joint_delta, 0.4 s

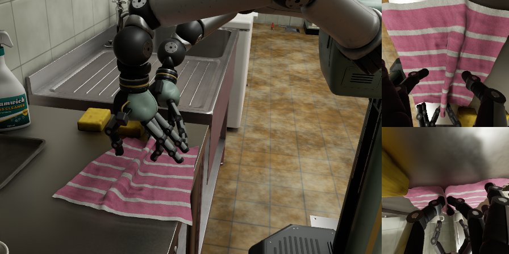R joints 101 -20 -117 51 -25 28 10, 583 347 40, 5 66 -75, -100 8 0, 0, tips 0 -7 146, 23 78 145, 0 9 148, -23 78 145. L joints -48 141 23 71 -65 40 -75, 588 503 81, -1 1 -100, 99 -11 -2, 62, tips 0 40 145, 23 -103 129, 0 -39 147, -23 -103 129. Torso joints 666. Camera 381 1247 529, 11 -89 -45, -99 -14 4

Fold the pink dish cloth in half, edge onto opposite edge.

R501502501503500499500500t500515493i500500500m500479490r500500500 L431517424325513597383501t500500500i500500500m500500500r500500500
